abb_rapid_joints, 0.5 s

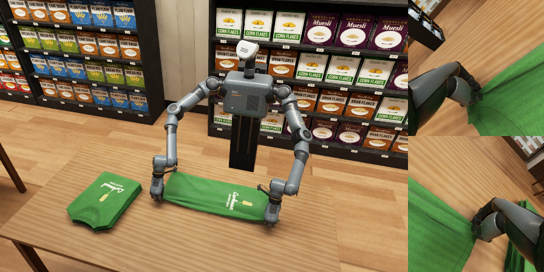R joints 48 52 -63 64 64 -46 27, 679 -362 33, -20 0 -98, 98 -1 -20, 0, tips 18 45 120, 25 60 125, 6 58 125, -13 50 121. L joints 48 38 -42 48 -125 54 -168, 688 239 34, -20 0 -98, -98 1 20, 0, tips 16 -35 124, 24 -51 125, 6 -53 126, -13 -48 121. Torso joints 717. Base. Camera 1628 168 1253, -77 -22 -60, -28 96 0
T_ROB_R: MoveAbsJ [48.4,51.7,-63.2,63.8,63.9,-46.2,27.0], vmax, fine, tool0;
T_ROB_R: g_MoveTo 0.0;
T_ROB_R: Set_thumb [18.3,45.2,120.1];
T_ROB_R: Set_index [24.6,59.8,125.3];
T_ROB_R: Set_middle [5.6,57.8,125.5];
T_ROB_R: Set_ring [-12.8,50.1,121.0];
T_ROB_L: MoveAbsJ [48.1,38.1,-42.4,47.8,-124.8,53.8,-168.0], vmax, fine, tool0;
T_ROB_L: g_MoveTo 0.0;
T_ROB_L: Set_thumb [16.2,-35.2,124.2];
T_ROB_L: Set_index [23.8,-50.7,125.0];
T_ROB_L: Set_middle [5.6,-52.5,125.5];
T_ROB_L: Set_ring [-12.6,-47.6,120.9];
Set_torso [717.2];
Set_base [0.0,0.0,0.0];

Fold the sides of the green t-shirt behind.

T_ROB_R: MoveAbsJ [49.8,49.1,-63.3,59.3,65.1,-46.0,24.6], vmax, fine, tool0;
T_ROB_R: Set_thumb [22.3,72.3,104.6];
T_ROB_R: Set_index [22.7,35.4,113.8];
T_ROB_R: Set_middle [5.6,44.8,119.1];
T_ROB_R: Set_ring [-13.0,50.5,121.0];
T_ROB_L: MoveAbsJ [50.1,35.6,-42.1,42.0,-124.2,52.5,-171.0], vmax, fine, tool0;
T_ROB_L: Set_thumb [22.3,-77.0,102.2];
T_ROB_L: Set_index [21.8,-25.8,112.0];
T_ROB_L: Set_middle [5.6,-38.6,117.5];
T_ROB_L: Set_ring [-13.1,-48.1,120.9];
